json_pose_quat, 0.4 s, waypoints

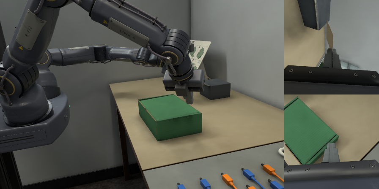R 589 -350 938, 39 44 -81, 77 -64 2, 0. L 751 -15 969, 84 -44 -31, 34 -1 94, 0. Base. Camera 289 -970 1173, 22 93 -29, 96 -25 -8
{"right": {"position": [0.589, -0.350, 0.938], "rotation": [0.121, -0.861, -0.406, -0.282], "gripper": 0.000}, "left": {"position": [0.751, -0.015, 0.969], "rotation": [0.524, 0.659, 0.470, 0.266], "gripper": 0.000}, "base": [0.000, 0.000, 0.000]}

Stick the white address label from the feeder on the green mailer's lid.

{"right": {"position": [0.593, -0.319, 0.933]}, "left": {"position": [0.630, -0.126, 0.970], "rotation": [0.526, 0.655, 0.468, 0.273]}}
